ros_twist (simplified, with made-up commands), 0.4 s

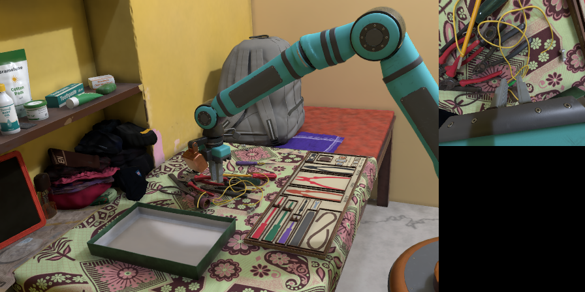R 683 -511 82, 0 0 -100, -48 87 0, 19. Base. Camera 932 830 725, -18 -91 -36, -97 23 -8

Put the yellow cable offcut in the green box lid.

twist: {linear: {x: 0.005, y: -0.001, z: -0.102}, angular: {x: -0.01, y: 0.00, z: 0.03}}
gripper: {position: 0.012}
cmd_vel: {linear: {x: 0.000, y: 0.000}, angular: {z: 0.000}}
